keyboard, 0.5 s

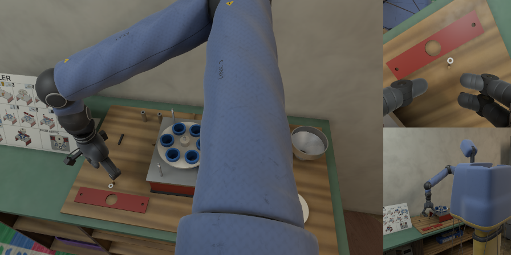R -313 777 440, 1 100 0, -73 1 68, 44, tips 0 -40 165, 15 27 160, -15 26 160. Camera 907, -3 79 61, 100 4 0

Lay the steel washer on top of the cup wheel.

> a8 f66 s2 e7 x19 thumb 0 10 -1 index 0 -2 0 middle 0 -2 0
